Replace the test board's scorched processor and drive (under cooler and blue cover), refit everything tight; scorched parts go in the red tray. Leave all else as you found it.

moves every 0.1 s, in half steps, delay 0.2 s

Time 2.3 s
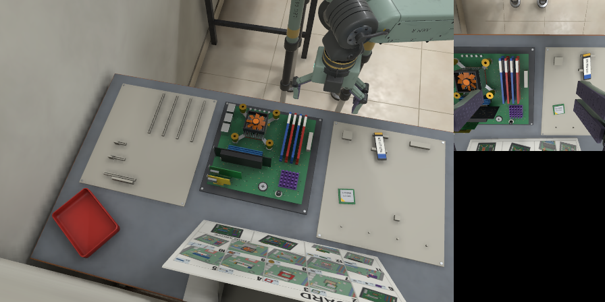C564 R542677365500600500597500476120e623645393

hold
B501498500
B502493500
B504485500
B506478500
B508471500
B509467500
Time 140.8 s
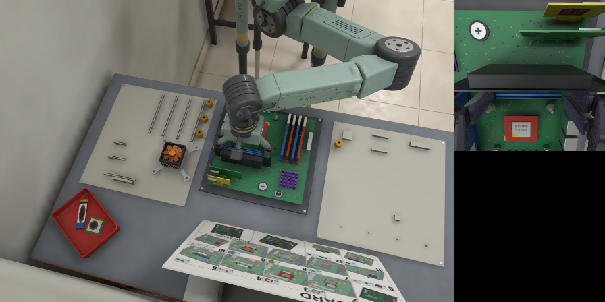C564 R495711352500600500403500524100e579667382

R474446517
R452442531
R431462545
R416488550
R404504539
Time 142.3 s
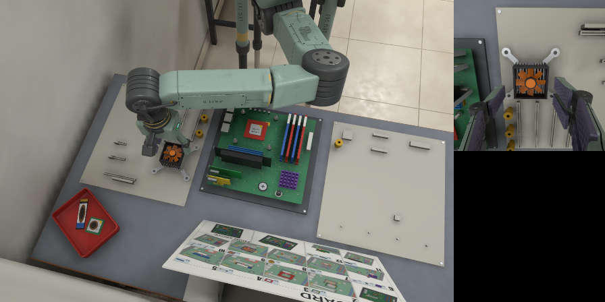C564 R448702351500600501403500524070e535655365

hold
R501512497
R502524499
R502532499
R502530499
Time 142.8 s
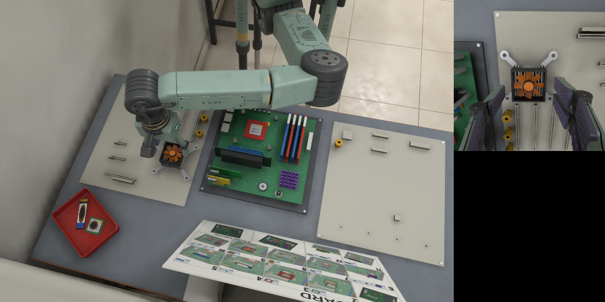C564 R448705351500600500403500524070e536656365

R502526499
R500522500
hold
R500504500
R500500500500502500460
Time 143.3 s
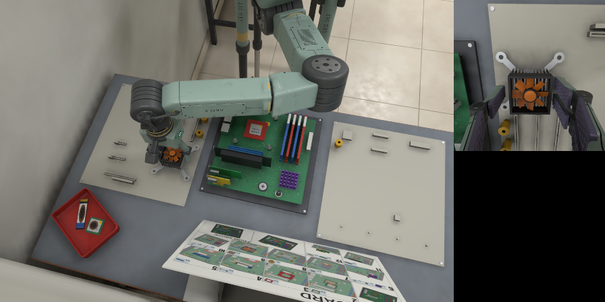C564 R448711351500600500403500524070e537659364

R500500500500500500460
R500500500500500500460
R500500500500500500460
R500500500500500500460
R500502500500500500490
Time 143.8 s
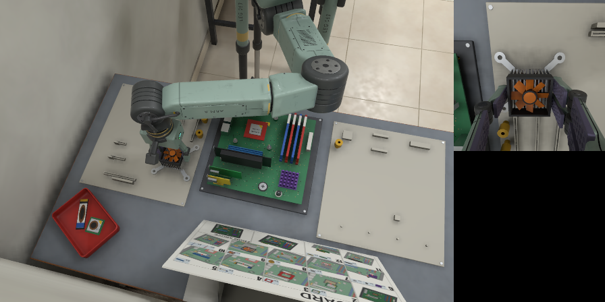C564 R448711351500600500403500524056e537659364

R500502500500500500490
R500502500500500500490
hold
hold
R500482500
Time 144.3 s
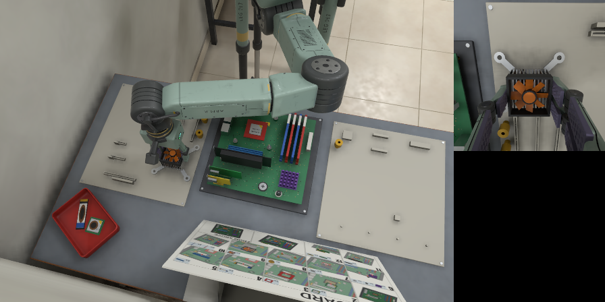C564 R448711351500600500403500524055e537659364

R502460499
R507428502
R517410507
R546418518
R577438527
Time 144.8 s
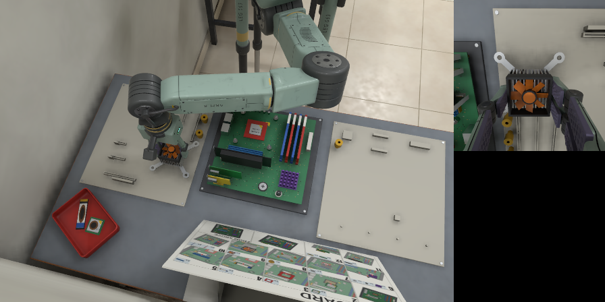C564 R450697351500600500403500524055e538652367

R595458531e584492530
R598474534e587504532
R601492535
R601510535
R598530534
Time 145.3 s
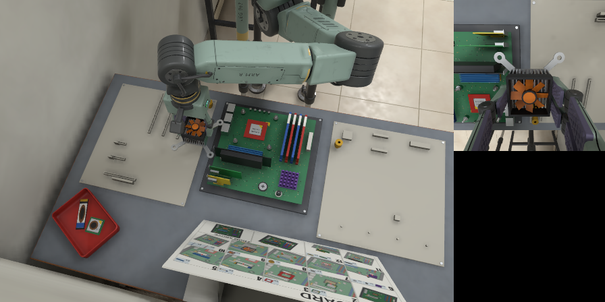C564 R474687359499600499403499524055e560650376

R593544532
R586550530
R574546525e571530552
R553534520e550502553
R534520512e530494538
